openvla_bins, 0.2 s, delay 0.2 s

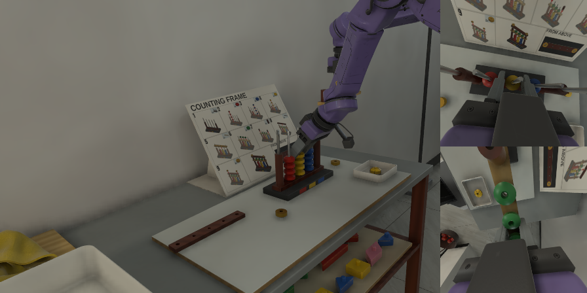R 401 -167 1214, 8 95 29, -68 -16 72, 27. L 227 14 1092, -37 63 68, 73 -26 63, 37. Base. Camera 466, -8 -95 -29

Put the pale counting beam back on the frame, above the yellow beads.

122 130 122 128 128 128 0 131 122 122 128 128 128 97 128 128 128
